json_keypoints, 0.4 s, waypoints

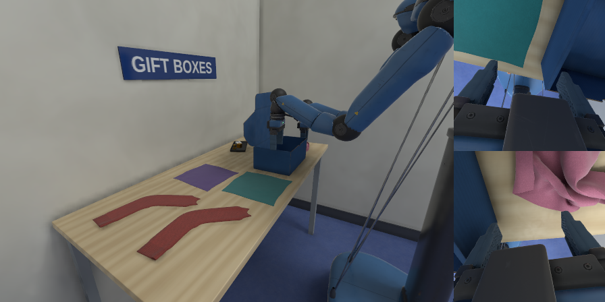R 492 -406 93, 0 0 -100, 0 -100 0, 94. L 545 32 178, 0 0 -100, 0 -100 0, 94. Base. Camera 267 996 471, 48 -82 -31, -87 -49 -4
{"right": {"points": [491.8, -406.2, 213.1, 491.7, -349.1, 93.1, 491.7, -463.1, 93.1]}, "left": {"points": [545.4, 31.8, 297.8, 545.4, -25.2, 177.8, 545.4, 88.8, 177.8]}, "base": [0.0, 0.0, 0.000]}

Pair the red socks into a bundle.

{"right": {"points": [475.0, -403.6, 262.2, 489.9, -350.3, 141.4, 479.8, -463.8, 143.9]}, "left": {"points": [534.3, 75.8, 295.8, 541.9, 16.9, 177.0, 545.1, 130.9, 175.4]}}
